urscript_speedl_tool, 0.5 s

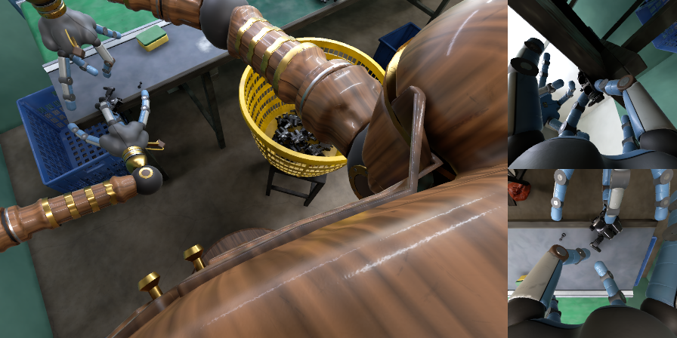R -459 540 562, 0 100 1, -98 0 20, 19, tips 0 -19 179, 145 0 158, 0 20 179, -142 0 162. L -446 616 478, -55 0 83, 0 100 0, 18, tips 0 19 177, 116 0 177, 0 -18 178, -116 0 177. Camera 1380, 0 91 41, 100 0 0

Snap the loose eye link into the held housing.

speedl(in_tool([0.000, 0.000, -0.003, 0.00, 0.02, 0.00]), a=5) # right
rq_move(230) # right
set_thumb([0.000, 0.000, 0.000]) # right
set_index([0.002, 0.000, -0.001]) # right
set_middle([0.000, 0.000, 0.000]) # right
set_ring([-0.002, 0.000, -0.002]) # right
speedl(in_tool([0.000, 0.000, 0.000, 0.00, 0.00, 0.00]), a=5) # left
rq_move(250) # left
set_thumb([0.000, 0.000, 0.000]) # left
set_index([0.000, 0.000, 0.000]) # left
set_middle([0.000, 0.000, 0.000]) # left
set_ring([0.000, 0.000, 0.000]) # left
